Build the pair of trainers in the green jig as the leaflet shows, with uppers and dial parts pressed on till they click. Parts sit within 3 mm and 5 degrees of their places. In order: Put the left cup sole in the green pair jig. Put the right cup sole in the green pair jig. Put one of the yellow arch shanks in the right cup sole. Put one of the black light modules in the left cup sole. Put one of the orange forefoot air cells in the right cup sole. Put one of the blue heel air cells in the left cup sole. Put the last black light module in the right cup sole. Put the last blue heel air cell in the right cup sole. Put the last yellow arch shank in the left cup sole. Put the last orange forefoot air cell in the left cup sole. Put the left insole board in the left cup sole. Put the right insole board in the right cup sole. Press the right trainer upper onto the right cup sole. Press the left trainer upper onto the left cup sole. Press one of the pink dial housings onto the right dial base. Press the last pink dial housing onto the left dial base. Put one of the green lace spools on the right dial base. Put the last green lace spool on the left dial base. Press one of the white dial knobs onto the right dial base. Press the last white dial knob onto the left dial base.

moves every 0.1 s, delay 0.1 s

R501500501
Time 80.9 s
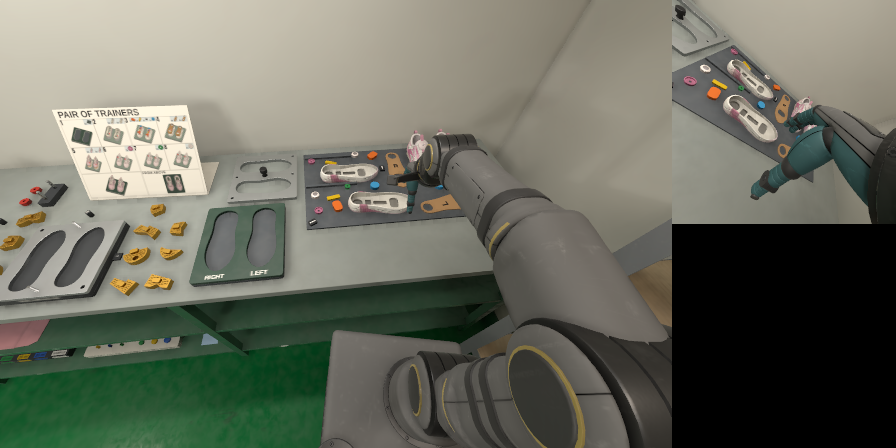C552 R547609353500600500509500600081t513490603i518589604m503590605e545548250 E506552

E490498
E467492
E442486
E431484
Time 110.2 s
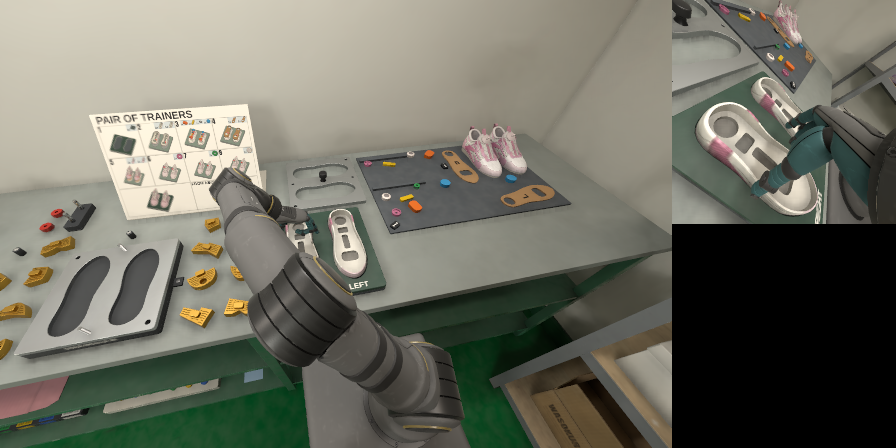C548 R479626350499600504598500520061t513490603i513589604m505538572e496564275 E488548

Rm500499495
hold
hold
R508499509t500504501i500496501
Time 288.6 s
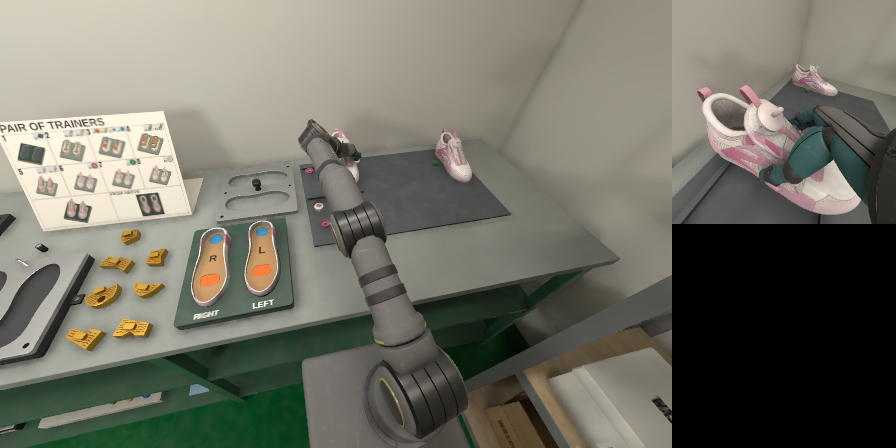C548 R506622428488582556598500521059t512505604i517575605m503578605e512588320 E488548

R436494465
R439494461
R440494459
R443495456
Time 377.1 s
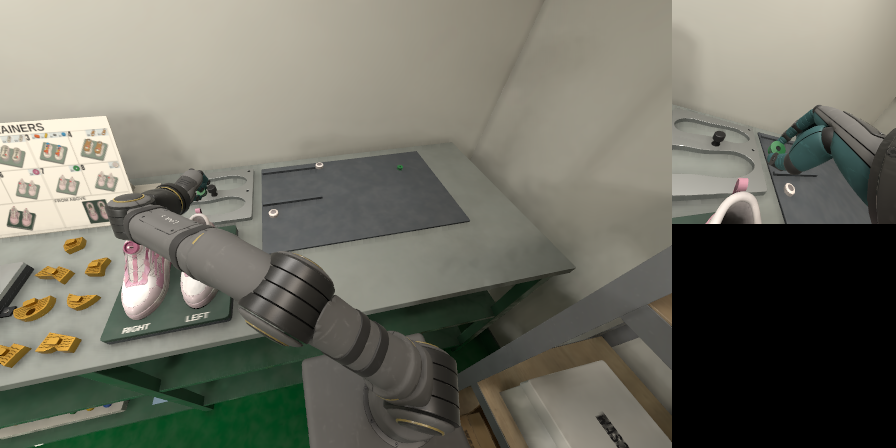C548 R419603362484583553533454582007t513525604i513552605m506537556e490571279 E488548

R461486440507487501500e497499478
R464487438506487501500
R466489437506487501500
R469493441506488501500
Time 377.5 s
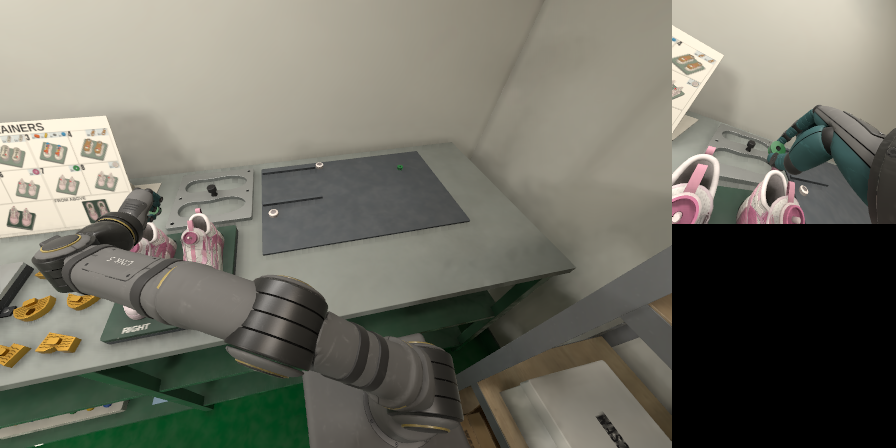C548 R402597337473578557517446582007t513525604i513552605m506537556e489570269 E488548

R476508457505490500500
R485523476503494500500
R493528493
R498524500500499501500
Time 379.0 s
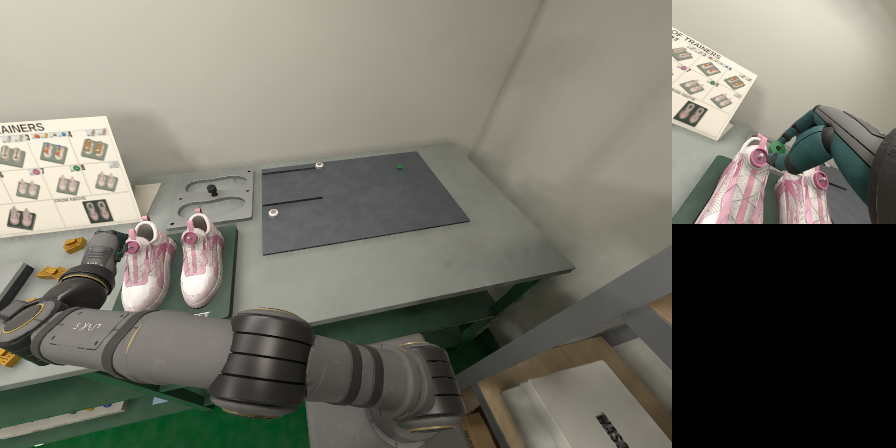C548 R393606324466575558509442581007t513525604i513552605m506537556e486573265 E488548

R498503503
R496507506501499501500
R494510509501498502500
R494510509501498503500
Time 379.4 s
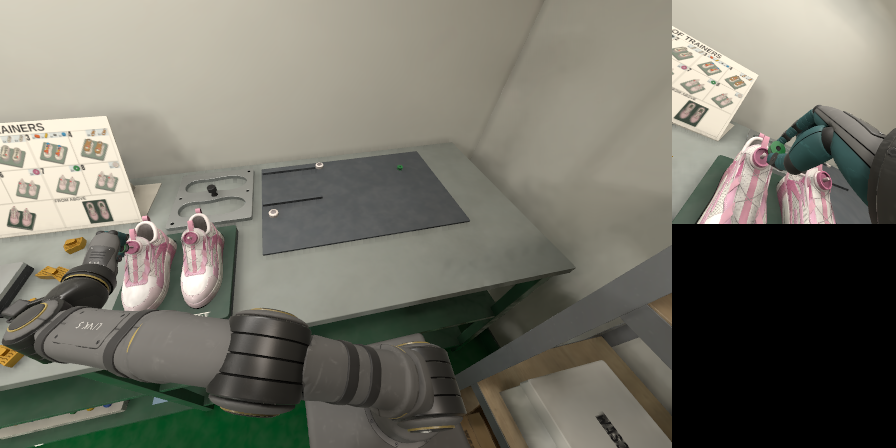C548 R392608325465574558508441580007t513525604i513552605m506537556e485575265 E488548

R496509509
R498508508
R499508507
R500507506
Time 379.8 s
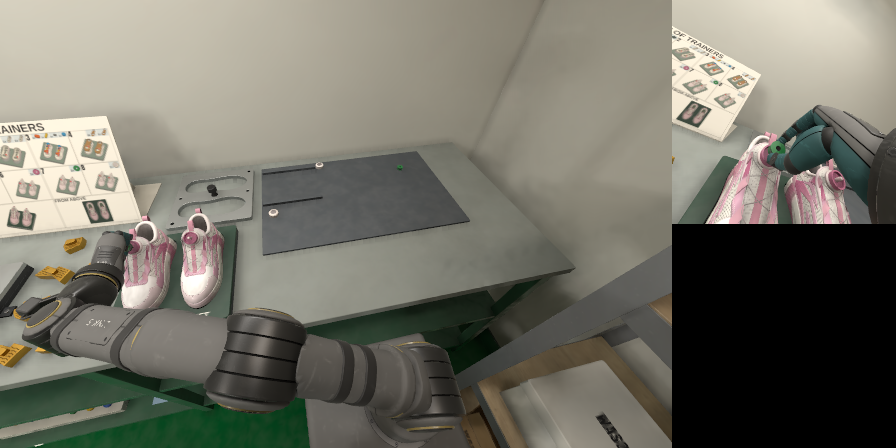C548 R390611328463573558509441580007t513525604i513552605m506537556e484576266 E488548

hold
hold
hold
Rt500502500i500498500
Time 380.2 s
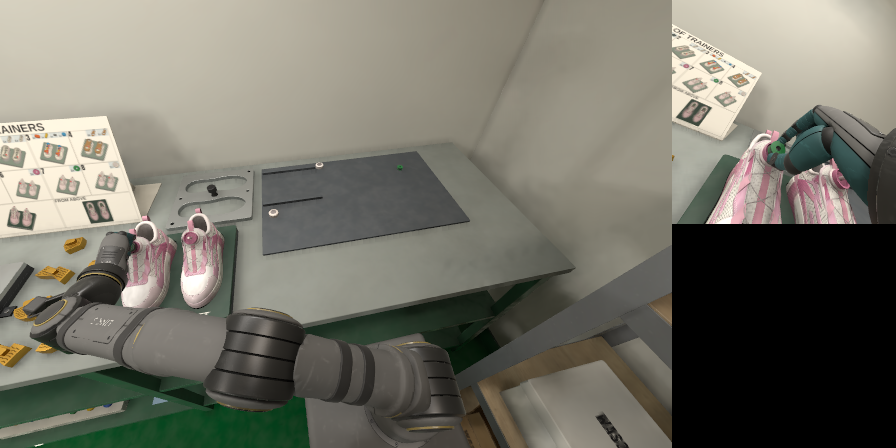C548 R390612329463573558509441580007t513525604i513551605m506537556e483577266 E488548

Rt499500500i500499500
Rt500499500i500501500
Rt500498500i500502500
Rt500498500i500503500
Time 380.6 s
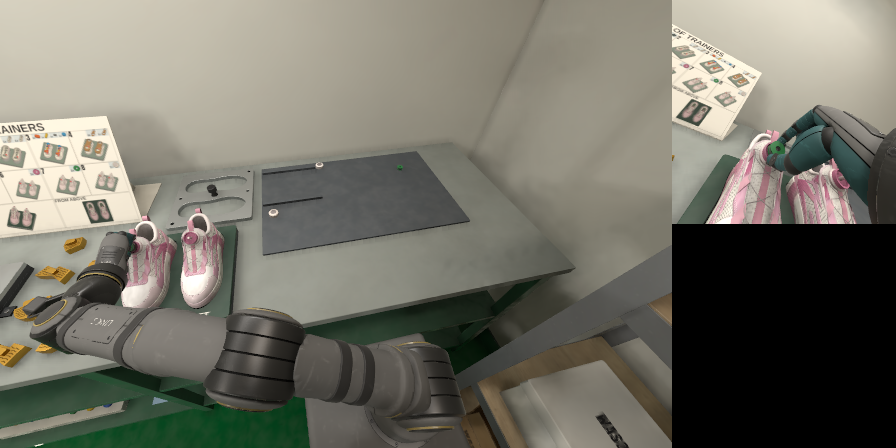C548 R390612329463573558509441580009t513523605i513552605m506537556e483577266 E488548

Rt500497500i500503500
Rt500496500i500506500m500500502
Rm500499503
Rt500499500m500499503
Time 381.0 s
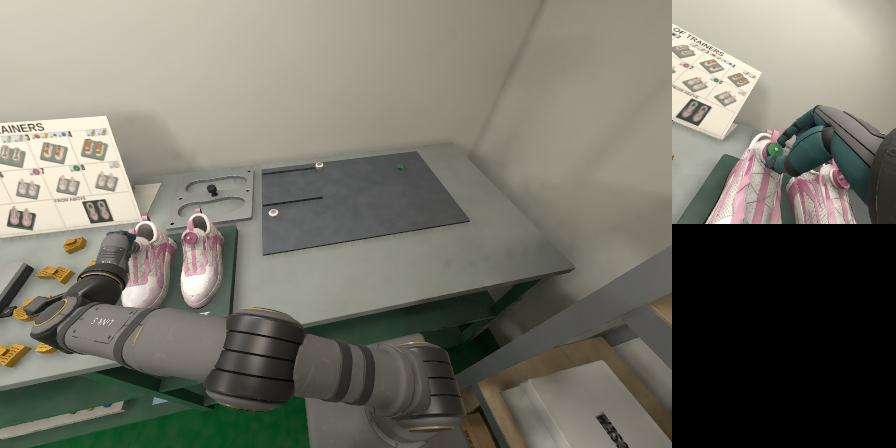C548 R390612329463573558509441580015t513520605i513558605m506537558e483577266 E488548

Rm500499503
Rm500501503
hold
hold
R501496499
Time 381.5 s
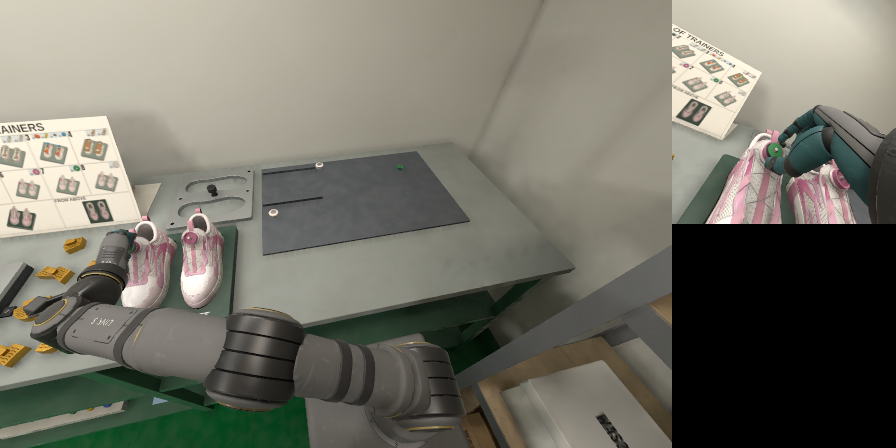C548 R390612329463573558509441580016t513520605i513559605m506537562e483577266 E488548

R502491496
R503477494
R506466498499501500500t500499500i500501500
R512471521497504501500
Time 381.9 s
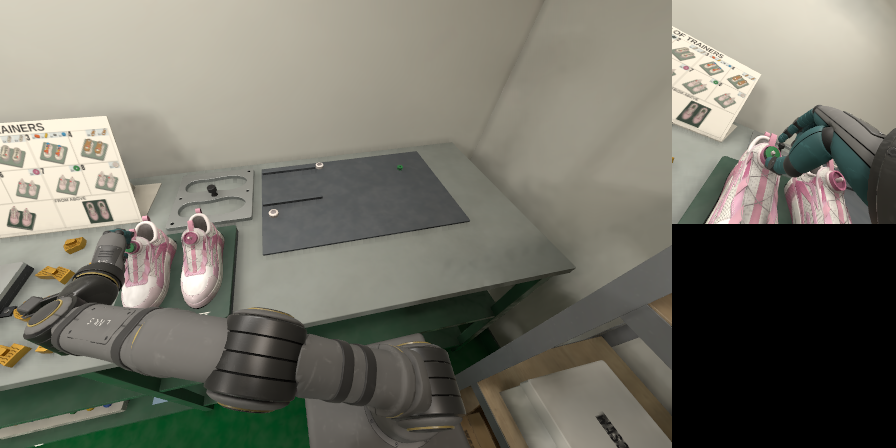C548 R391609327463573558509441580016t513520605i513559605m506537562e484576266 E488548

R519485546496506503500t500498500i500501500
R524500565495508504500t500499500
R526506571495508504500t500499500i500501500
R529509571495509504500
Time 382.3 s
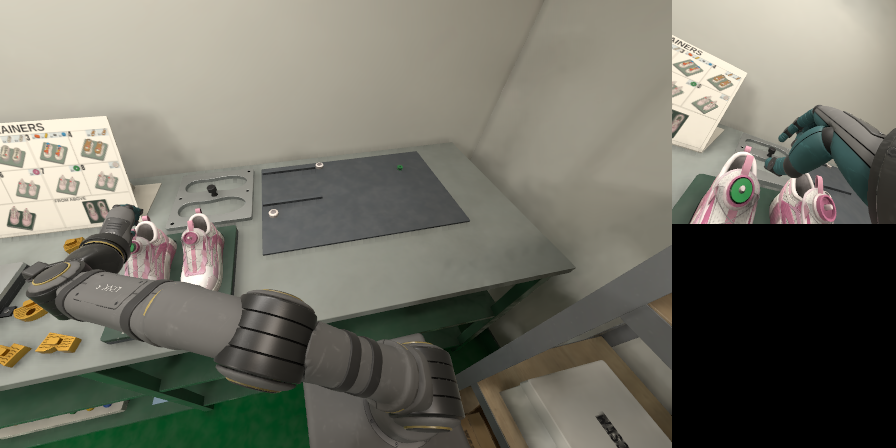C548 R397603343465575557517445582018t513518605i513560606m506537562e486573273 E488548

R532509570495509504500
R535509568495508504500
R538509567495508504500
R542509564495508504500
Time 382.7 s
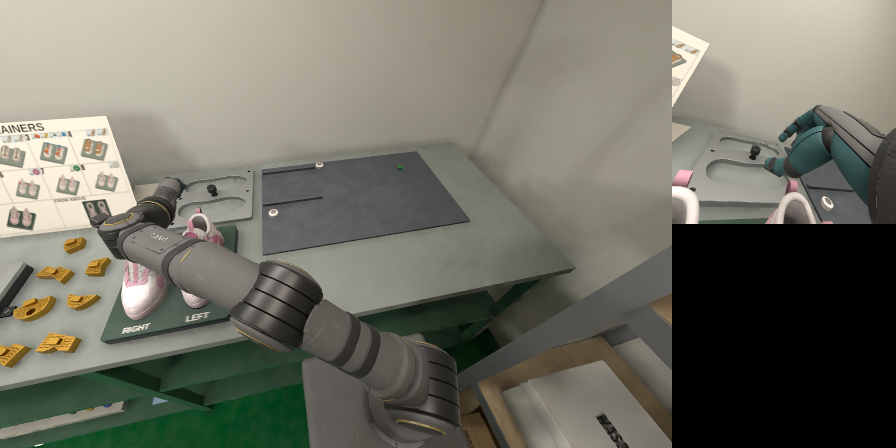C548 R407606365467576556527451583018t512518605i513561606m506537562e487575281 E488548

R545509562495509504500
R548509560495509504500
R550509558495508504500
R553509556496508505500
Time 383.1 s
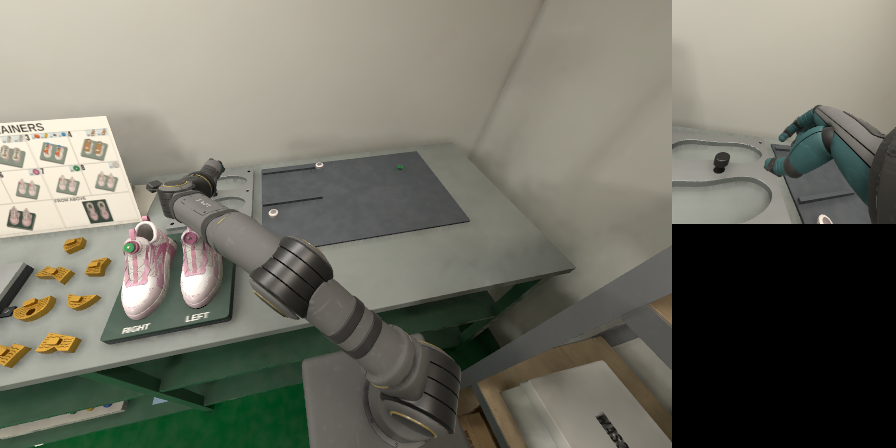C548 R422610388470578554538458582018t512518605i513561606m506537562e490577291 E488548

R555509553496508505500
R558509550496508505500
R560509547496508505500
R562509545496508505500
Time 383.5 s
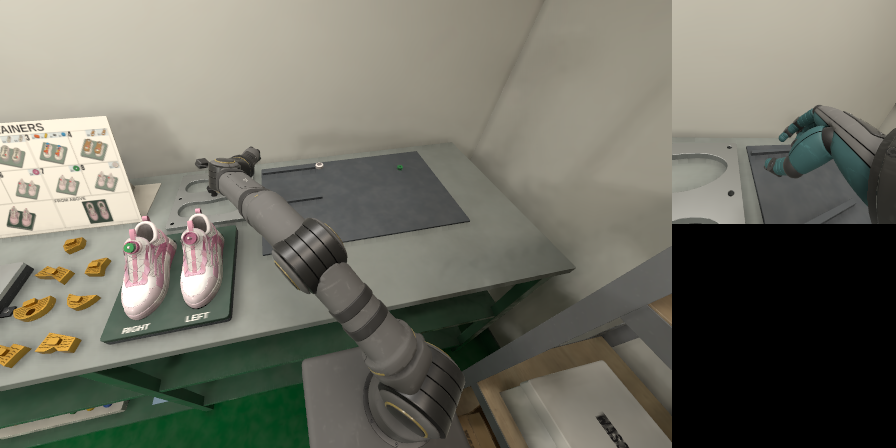C548 R441613407470580553548465580018t512518605i513561606m506537562e495578301 E488548

R564509543496508505500
R566508540496508504500
R568509536496509504500
R569509532497508505500
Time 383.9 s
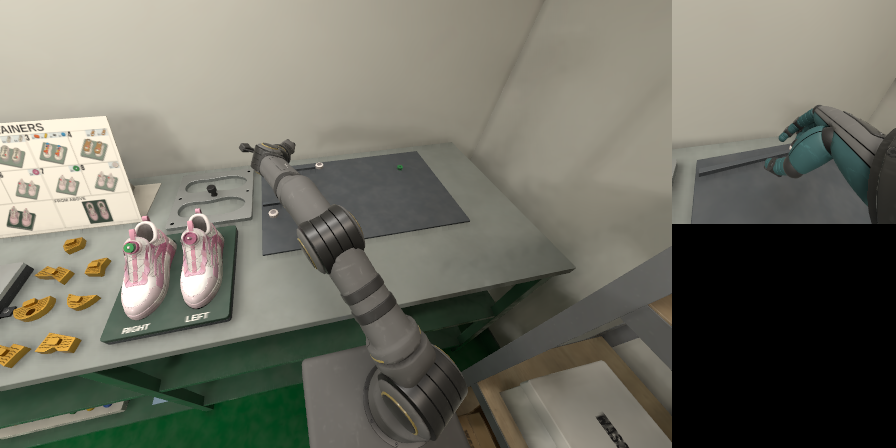C548 R464617423471581551558472577018t512518605i513561606m506537562e503580309 E488548

R570509529497508505500
R572509527497508505500
R573509524496509505500
R574509520497508505500
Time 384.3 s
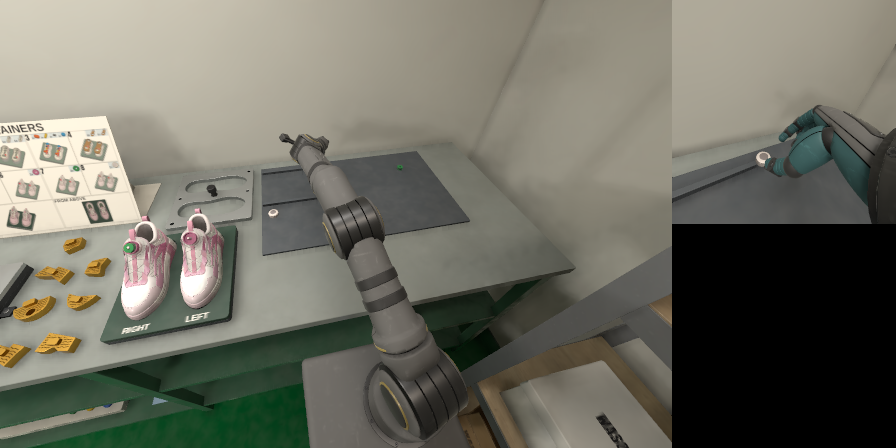C548 R489620434471581551567479571018t512518605i513561606m506537562e512581316 E488548

R575508516497508505500
R575508513497508505500
R576509511497508505500e537506511
R576509507497508505500
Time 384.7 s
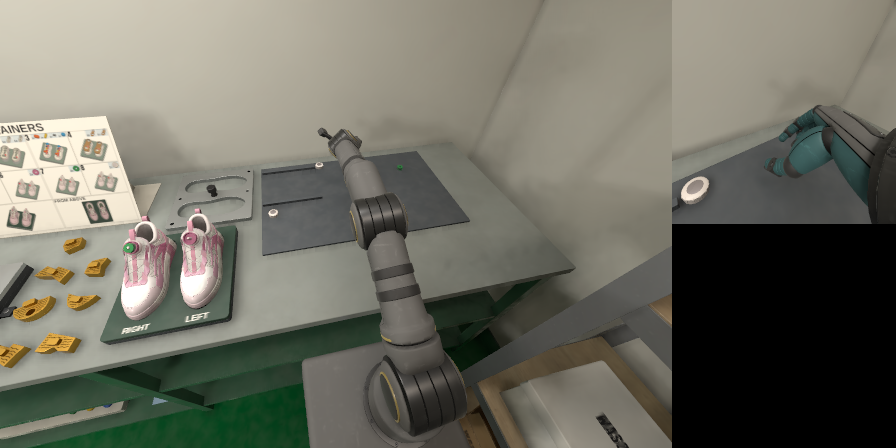C548 R515624440471581550575487565018t512518605i513561606m506537562e523583321 E488548

R577509503497508506500
R576508499498508506500
R575509497498508505500
R569514496498507505500
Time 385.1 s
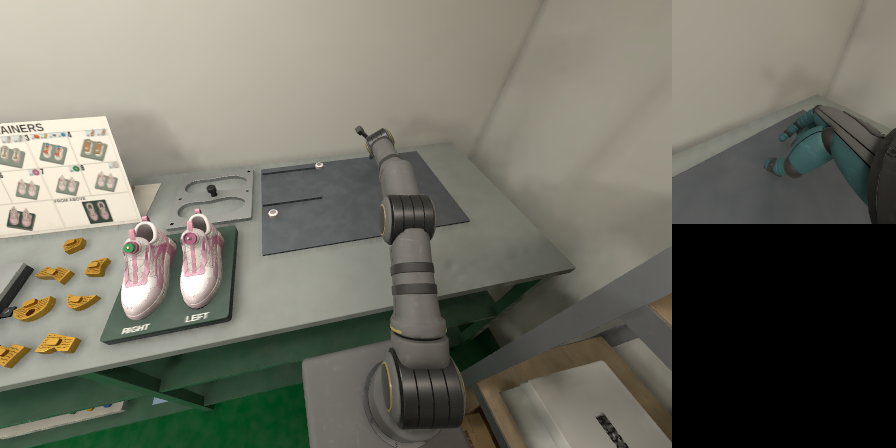C548 R543627442471581550582494557018t512518605i513561606m506537562e537584324 E488548

R559518496498506504500
R538519497499504503500
R518519499
R504513500
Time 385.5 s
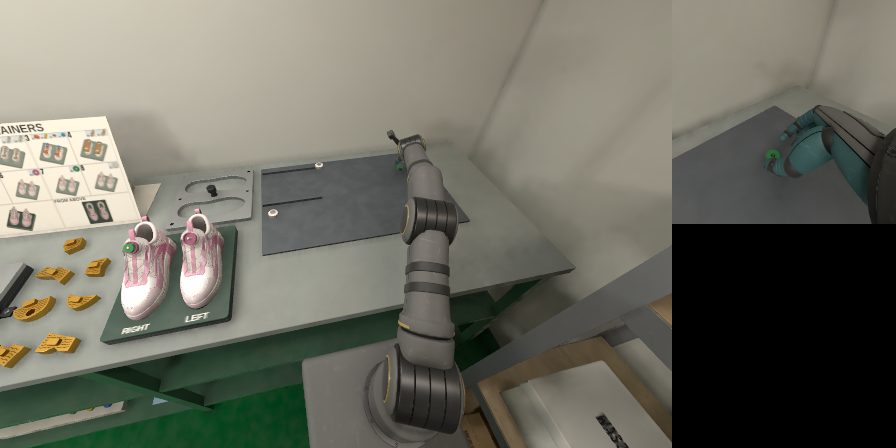C548 R564633441470581551586500551018t512518605i513561606m506537562e546588324 E488548

hold
hold
hold
hold
hold
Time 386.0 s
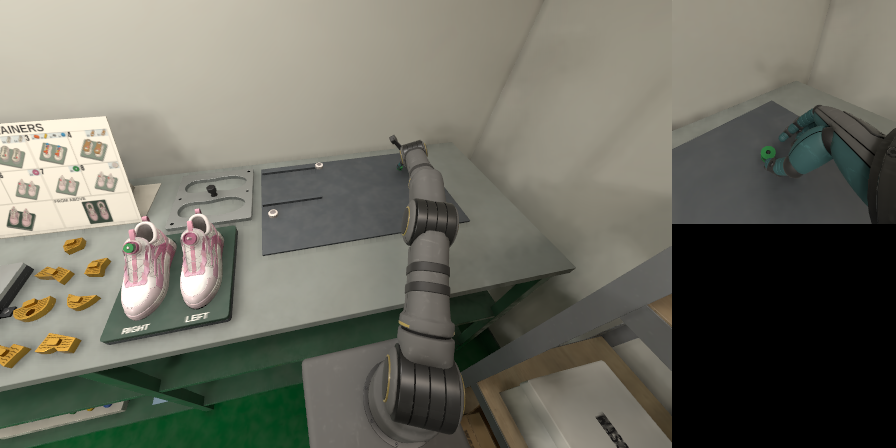C548 R565636441470581551586500550018t512518605i513561606m506537562e547589325 E488548

R500499499
R499500499
hold
hold
hold
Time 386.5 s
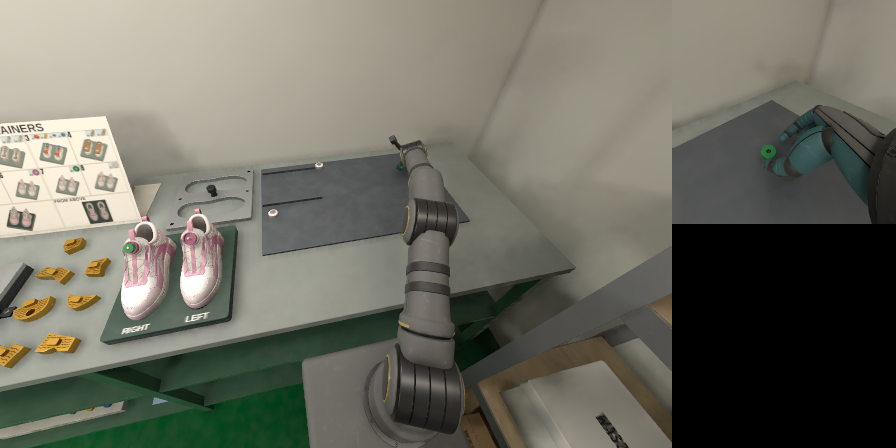C548 R565636441470581551586500550018t512518605i513561606m506537562e546589325 E488548

R499504503
R498509506
R497512507
R497511506
R497507504500501499500
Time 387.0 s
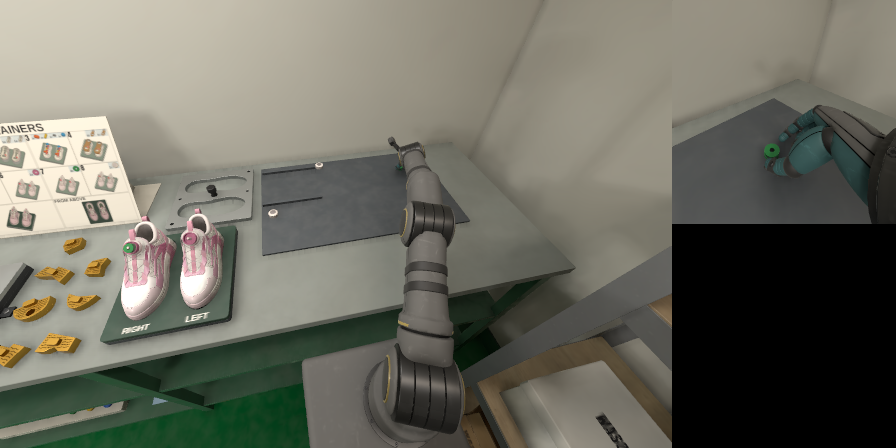C548 R564639442470581551586500550018t512518605i513561606m506537562e546592326 E488548

hold
hold
Rt500503500i500497500
Rt500505500i500494500
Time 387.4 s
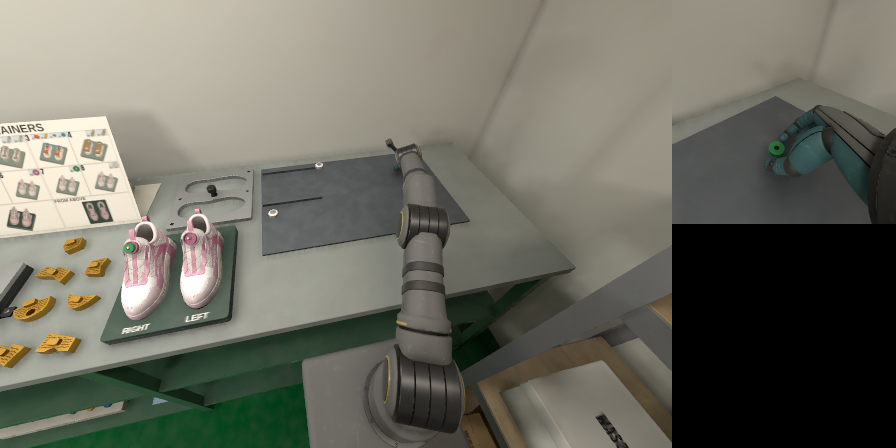C548 R564640443471581551587500550018t513518605i513561606m506537562e545595327 E488548

hold
Rt499505500i500494500
Rt499505500i500494500
Ri500494500
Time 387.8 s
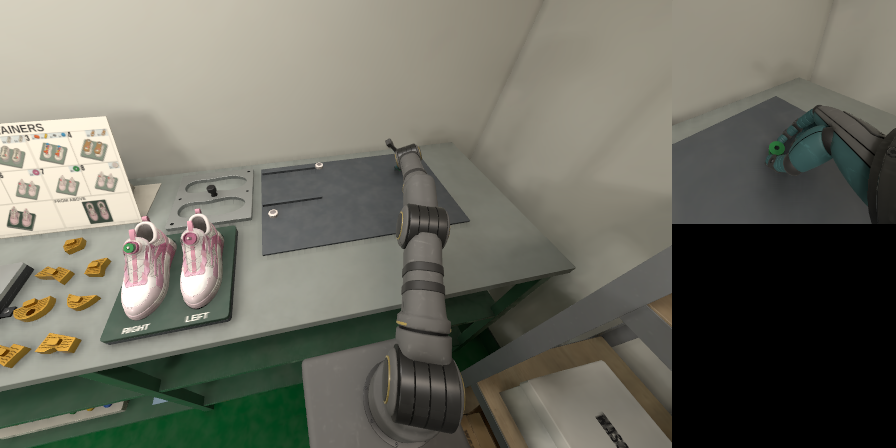C548 R564640443471581551587500550011t514522605i513555606m506537562e545595327 E488548

Rt499501500i500497500
Rt500505498i501495498
Rt500508498i501492497m500500497
hold
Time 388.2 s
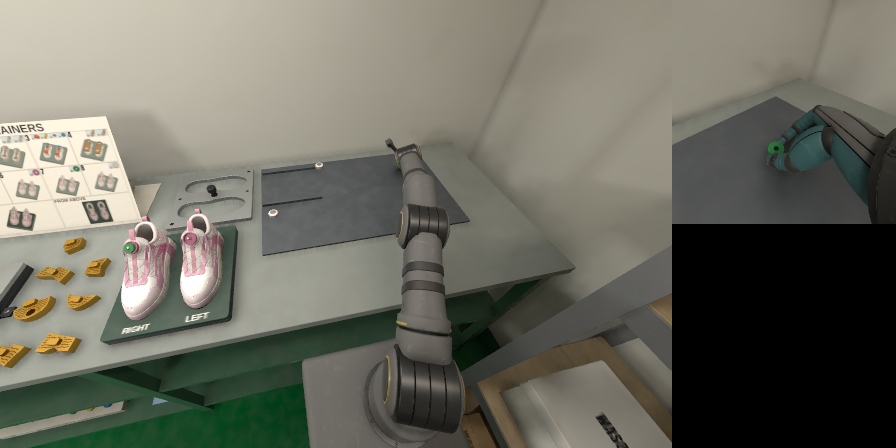C548 R564640443471581551587499550008t514524605i513552606m506537562e545595327 E488548

R501501500i501493498
Rm500500497
hold
hold
R501498501t499508498m500500497
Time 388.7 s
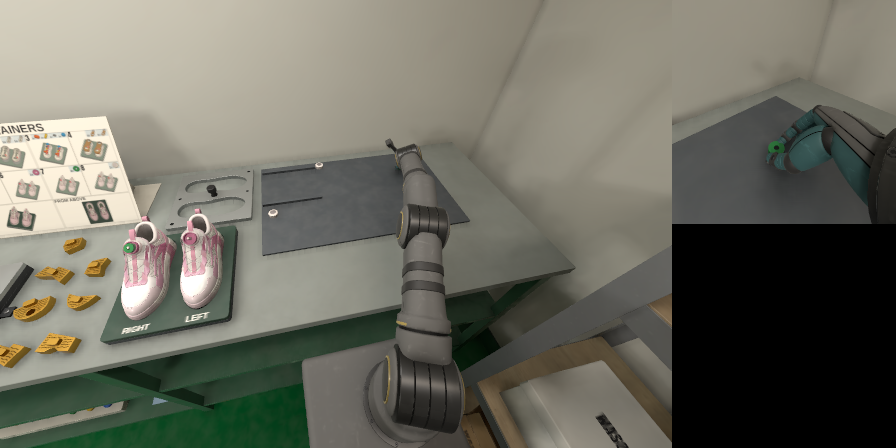C548 R564641443471581551587500550007t514525605i513551605m506537558e545595327 E488548

R499493500500499500500
R494481499500497500500t499507498i500495499
R484469497500495499500t500505499i500497499
R465469494500489497500m500500501
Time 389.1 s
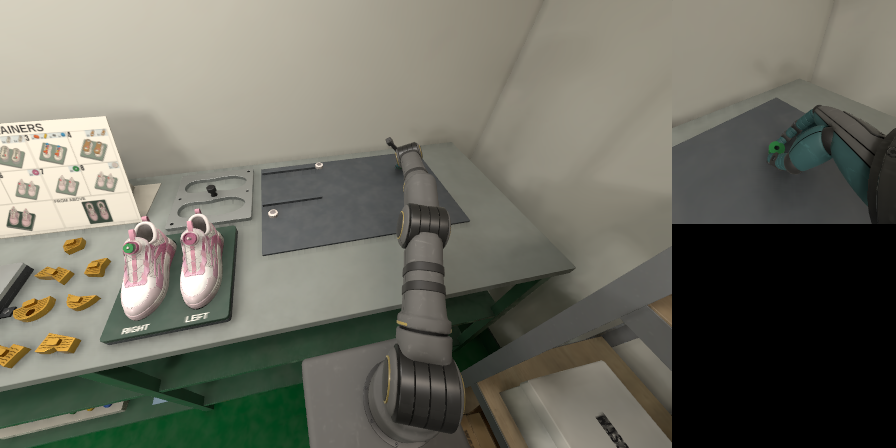C548 R563638443470581551586500551006t513525604i513551605m506537555e545593327 E488548

R445476492500482495500i501495499
R432483489499477494500m500500502
R427486488499476493500
R427486486500476493500e490479488
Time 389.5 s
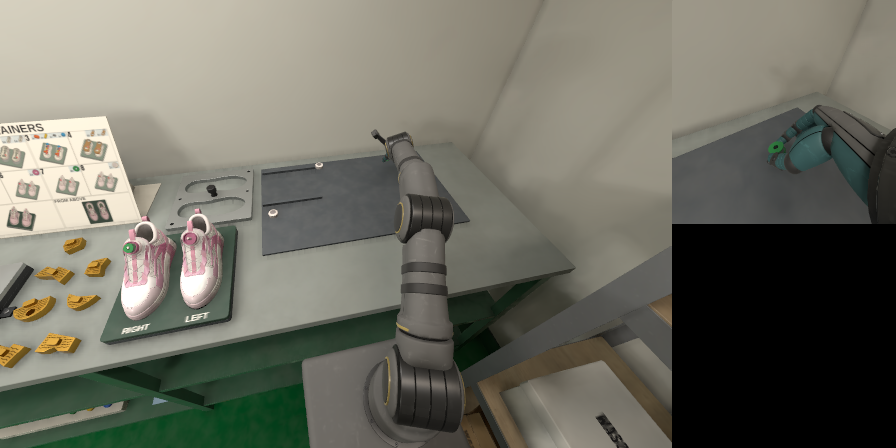C548 R546629440466583544575495566006t513525605i513552606m506537556e542583323 E488548

R428486483500476493500
R430486479501475493500
R430486475501475494500
R431486472501475494500t501505499
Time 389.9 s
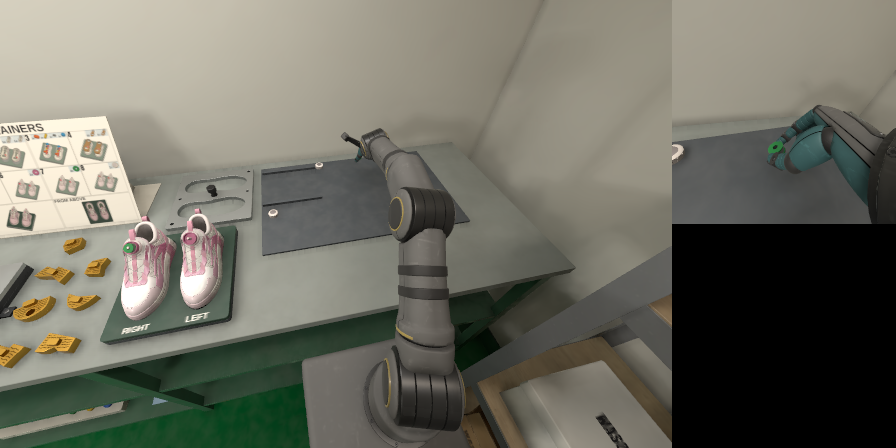C548 R520624434462586534551489585007t513525605i513551606m506537557e538576318 E488548

R432486471502475494500t502506498i501494498
R434486468502475494500t502507498i501493498m500500499
R435486465502475494500
R438486461503474494500m500500498
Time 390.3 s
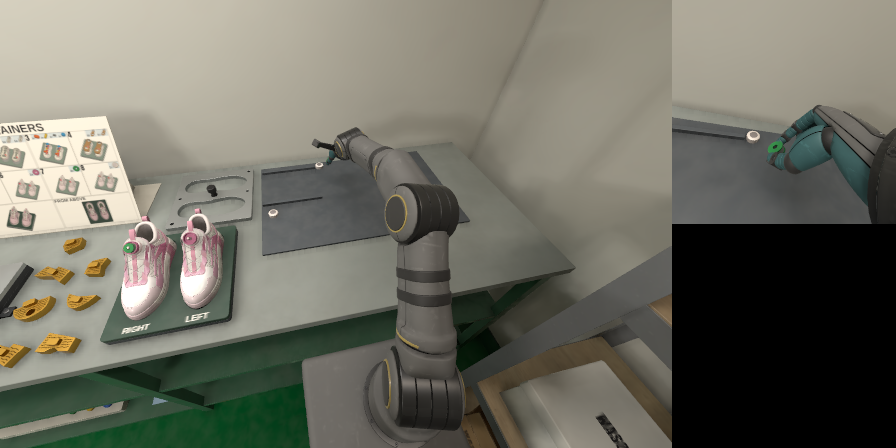C548 R495620423460589524522484596006t514525604i513551606m506537557e535570313 E488548

R440486458504474494500t500507498
R442486456504474494500
R443486454504474494500e503494492
R445486452504474495500e504495494
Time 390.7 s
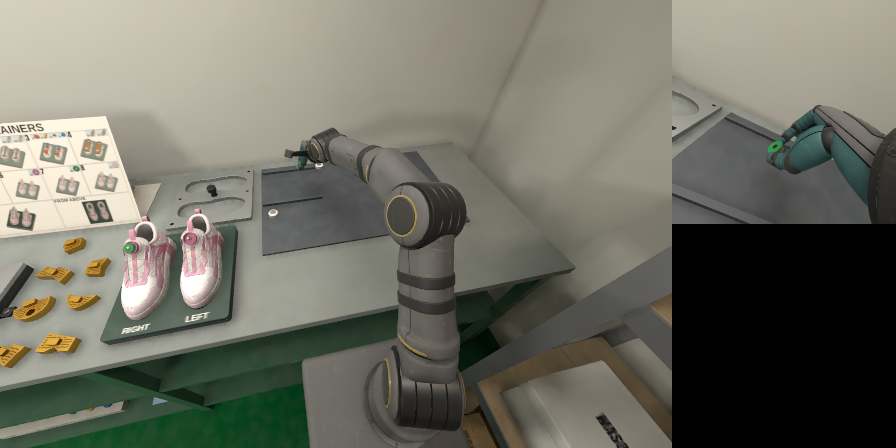C548 R473615408462591516489479597006t514526604i513551606m506537555e535566309 E488548

R447485449505474495500e505495494
R450485446505473496500e504494493
R454485443505473496500e505495494
R457485441506473496500
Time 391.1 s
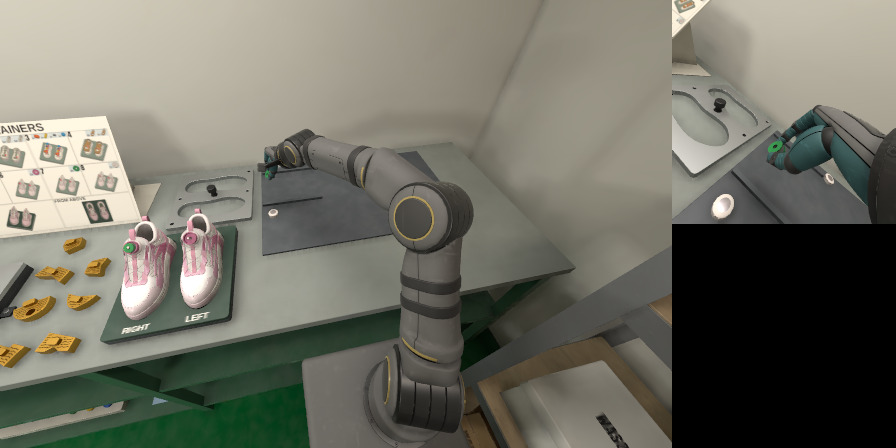C548 R451609387464593508453474585006t514526604i513551606m506537555e536563305 E488548

R459485440506473497500
R461485438506473497500
R465485436506472498500
R469485434507472498500
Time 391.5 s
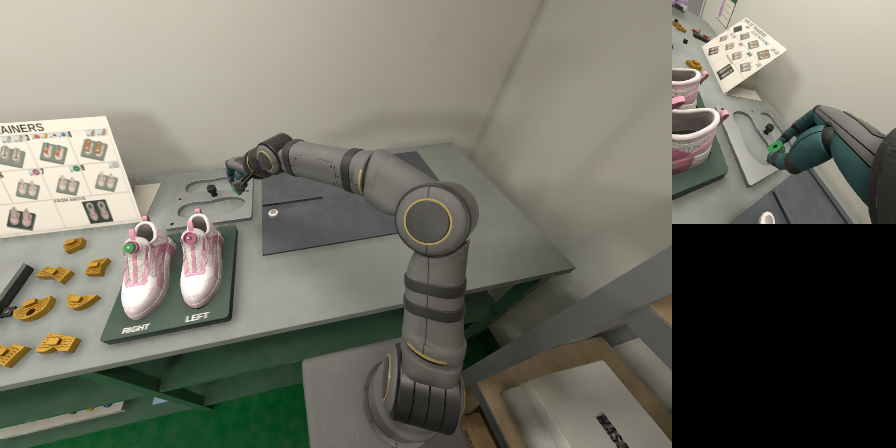C548 R438605368466594505430471566006t514526604i513551606m506537555e537562304 E488548

R472486433507472498500
R475490437507473499500
R478496445506476499500
R485505466503484500500
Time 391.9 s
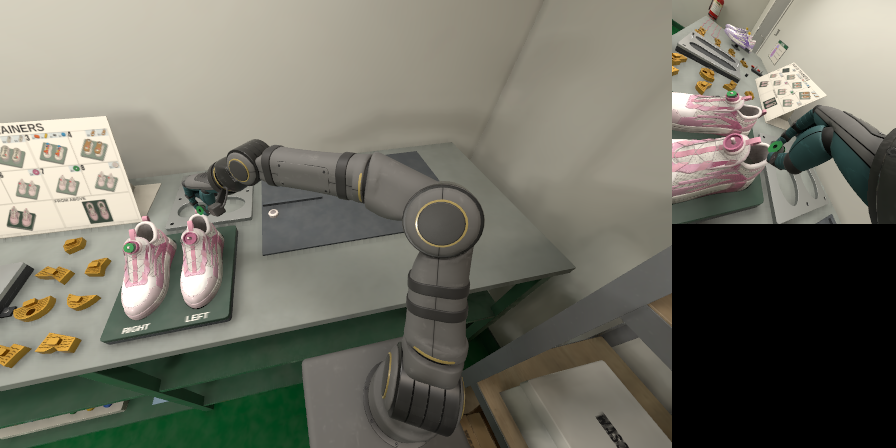C548 R427600344468595503412469535006t514526604i513551606m506537555e538561303 E488548

R492512487501492500500
R498511500t500504499i500495498
R500506502m499500501
Ri500495499
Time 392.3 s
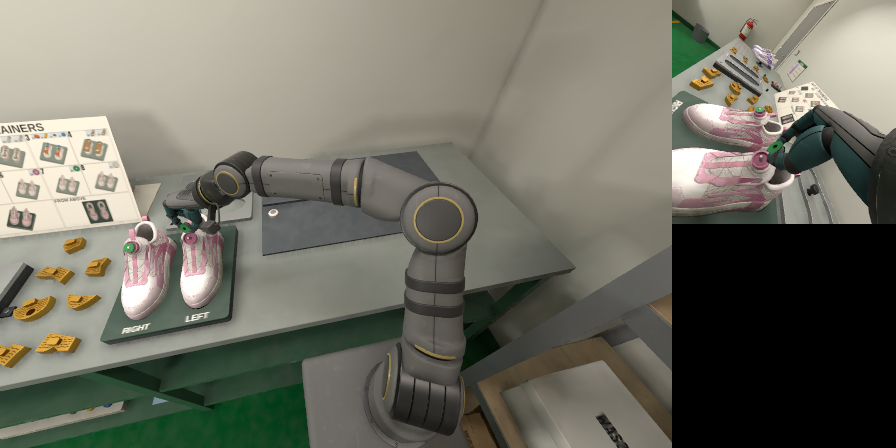C548 R423603335468595501407468521006t514525604i513551605m506537555e537564306 E488548

Rm500500502
hold
hold
hold
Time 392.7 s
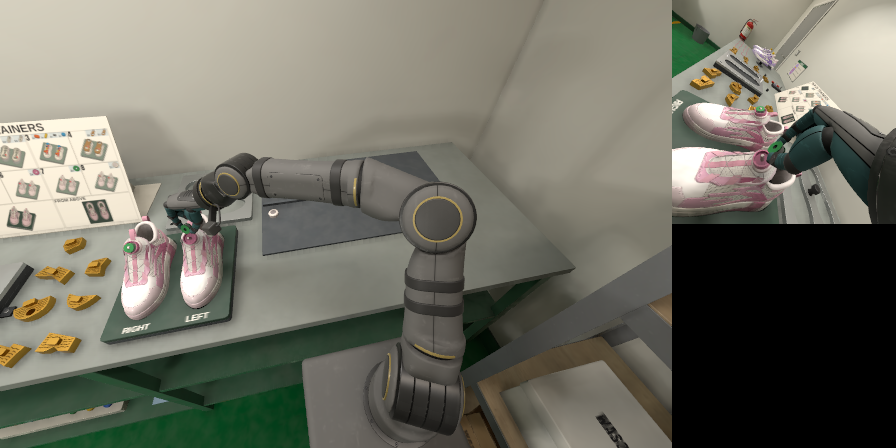C548 R423603335468595501407468521006t514525604i513551606m506537557e537564306 E488548

R501499501
R502499502
hold
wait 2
R500502500497498502500
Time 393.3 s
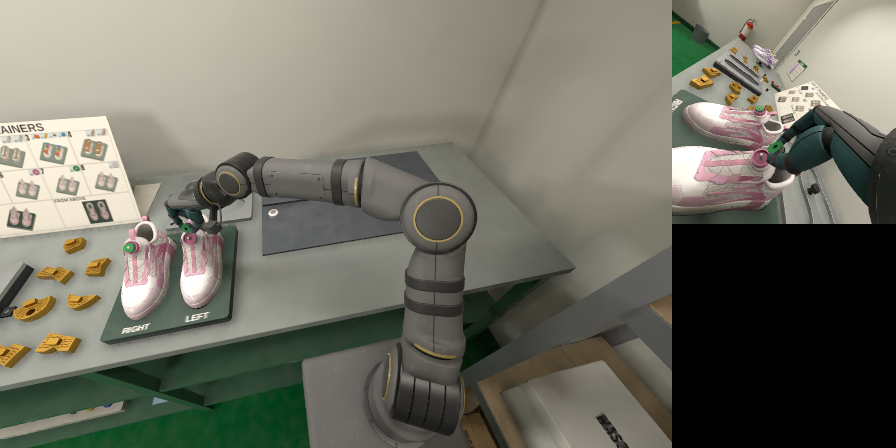C548 R424603336468595501408468521006t514525604i513551606m506537557e537564306 E488548

R498504500492496504500
R497508501486492507500
R496511501481490510500
R495513501479488511500
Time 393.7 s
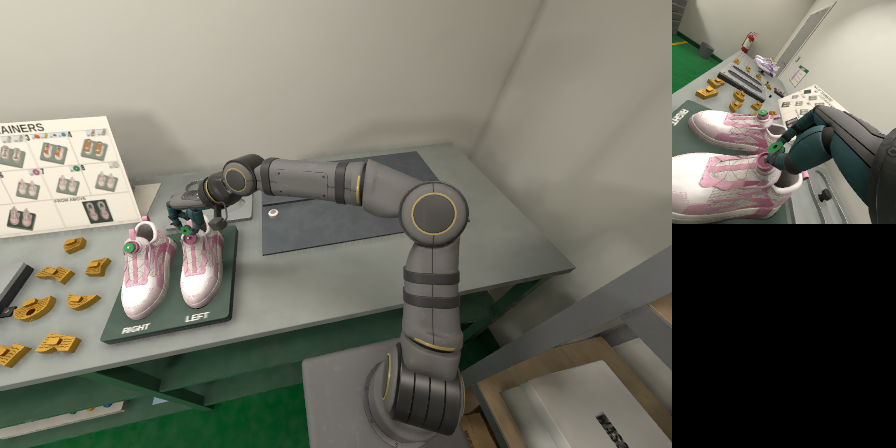C548 R422606335462591485408465519006t514525604i513551606m506537557e539573316 E488548

R495513501479488511500
R495512503483490509500e497549527
R496512504487493507500e496540519
R498510505
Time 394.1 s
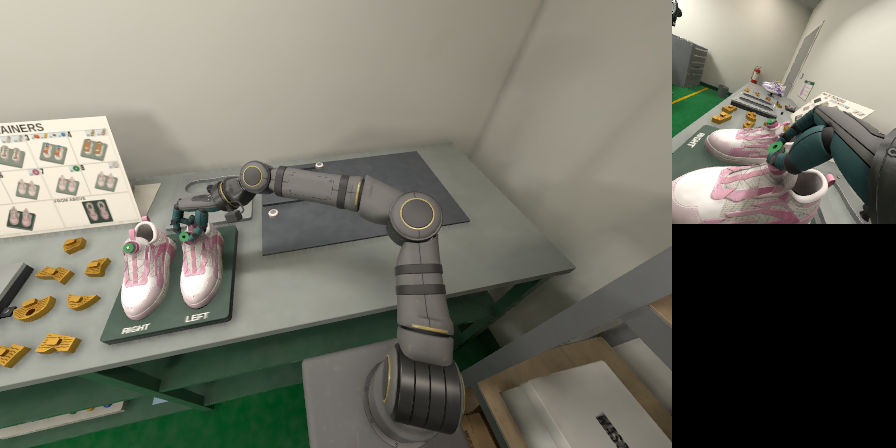C548 R420610335455580460411458516006t514525604i513551606m506537557e538590326 E488548

R499509505497499502500
R500506504
R500505504
hold
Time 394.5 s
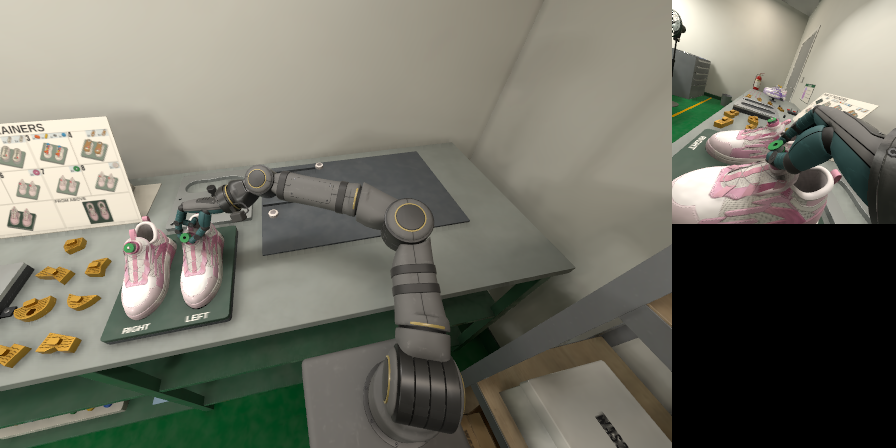C548 R419612336454578457411457516007t515525604i513552606m506537557e537593328 E488548

Rt498505499i501493498
Rt498503500i501496499
Rt498504500m500500499
Rt498504499i501497499m500500498
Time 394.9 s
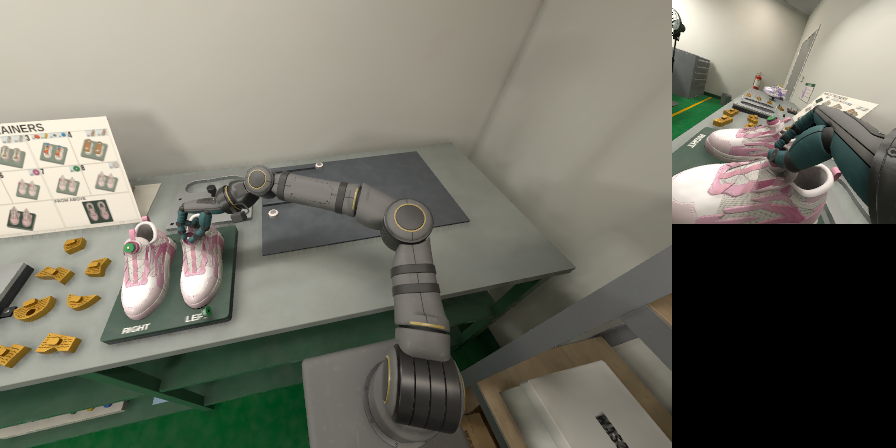C548 R419613336454578458411457516000t516529604i514545604m506537557e537594328 E488548

Rt498505499i500497499
Ri500496499
Rm500500499
hold
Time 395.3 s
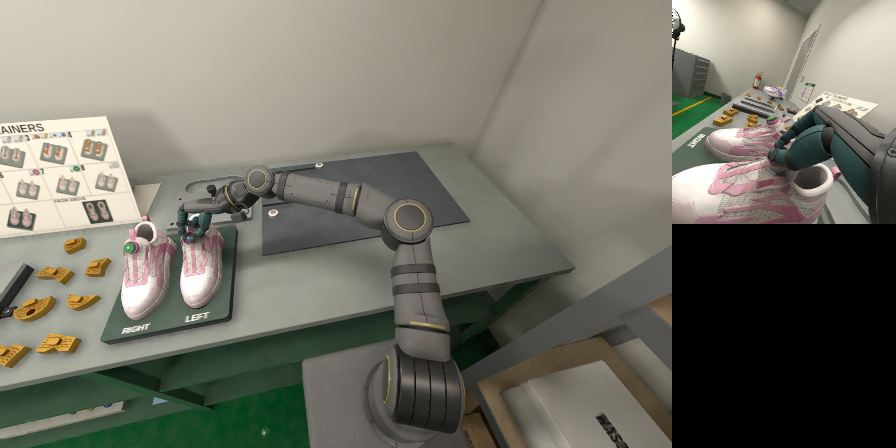C548 R419613337454578458411457516000t515530604i514545604m506537555e537594328 E488548

Rt499505498
hold
hold
hold
